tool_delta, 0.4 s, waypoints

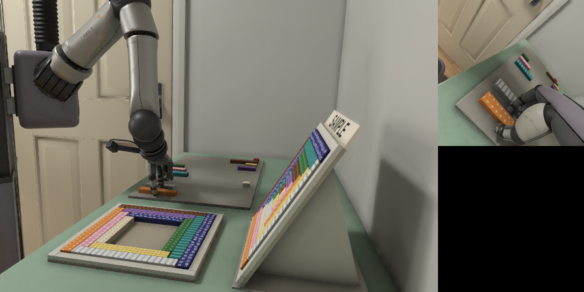R -148 281 843, 0 100 0, 24 0 97, 11, tips 12 23 105, 13 56 105, 5 36 62, -8 34 56. Base. Camera 302, 1 19 98, 100 -3 0

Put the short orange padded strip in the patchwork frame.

R500499492500500500489t501505499i501495499m500500500r500500499 B500500500
